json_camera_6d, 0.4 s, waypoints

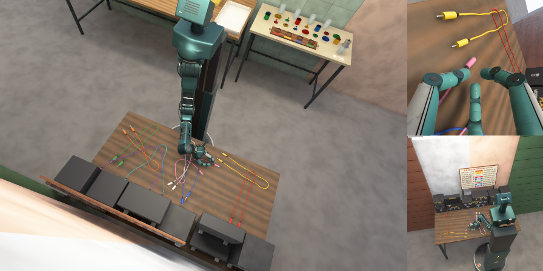R 47 177 1425, 69 60 40, -5 60 -80, 21, tips 0 -18 152, 16 10 152, -16 9 152. Base. Camera 1374, 11 -47 -88
{"arm": {"position": [0.047, 0.177, 1.425], "rotation": [0.718, -0.532, -0.449, -0.052, 0.602, -0.797], "gripper": 0.021, "thumb": [0.000, -0.018, 0.152], "index": [0.016, 0.010, 0.152], "middle": [-0.016, 0.009, 0.152]}, "base": [0.000, 0.000, 0.000]}

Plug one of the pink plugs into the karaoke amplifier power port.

{"arm": {"position": [0.078, 0.188, 1.434], "rotation": [0.723, -0.521, -0.454, -0.068, 0.600, -0.797], "gripper": 0.021, "thumb": [0.000, -0.018, 0.152], "index": [0.017, 0.010, 0.152], "middle": [-0.016, 0.009, 0.152]}, "base": [0.000, 0.000, 0.000]}
